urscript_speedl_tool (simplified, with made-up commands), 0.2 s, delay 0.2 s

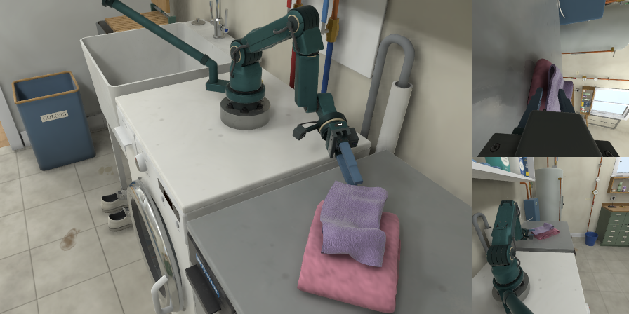R 248 529 636, 16 32 -93, -8 -94 -33, 32. Camera 595, 0 59 81, 100 0 0

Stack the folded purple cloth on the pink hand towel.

speedl(in_tool([0.005, 0.042, -0.004, -0.13, 0.01, -0.04]), a=5)
rq_move(153)
